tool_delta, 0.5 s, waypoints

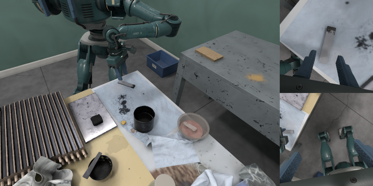R -325 199 662, 0 100 0, -98 0 19, 110. L -90 473 609, 16 99 -7, -43 1 -90, 43. Camera 532, 0 70 71, 100 0 0

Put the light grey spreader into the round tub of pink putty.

R500500500 L508501550500500500500
